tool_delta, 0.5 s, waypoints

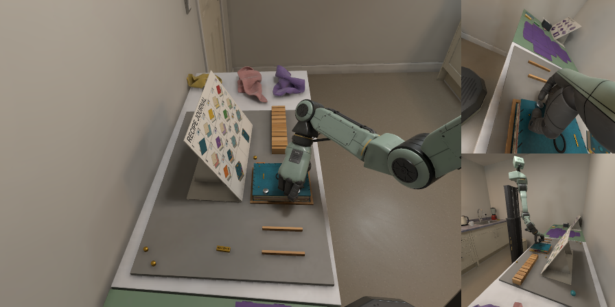R 148 771 643, -1 100 -2, -49 -3 -87, 12, tips 22 34 129, 23 78 131, 8 52 89, -13 48 80. Base. Camera 817, -6 67 74, 100 8 0

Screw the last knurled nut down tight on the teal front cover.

R500500500500500500491t500504500i501492500m500500499r500500500 B500500500
